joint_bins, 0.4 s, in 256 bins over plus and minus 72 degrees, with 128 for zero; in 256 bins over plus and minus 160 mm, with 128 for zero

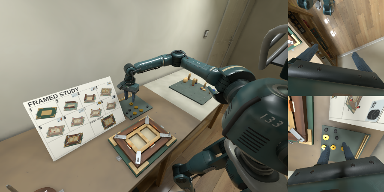R joints 100 55 -112 76 -81 79 -46, 525 -397 918, 0 0 -100, 90 -43 0, 40. L joints -19 123 29 124 119 -78 44, 349 290 1057, 0 0 -100, 0 100 0, 110. Torso joints 381. Base. Camera 482 296 1432, -6 -82 -57, -100 3 6

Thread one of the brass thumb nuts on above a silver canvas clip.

117 131 129 114 128 121 86 93 128 128 128 128 128 128 128 255 128 128 128 128
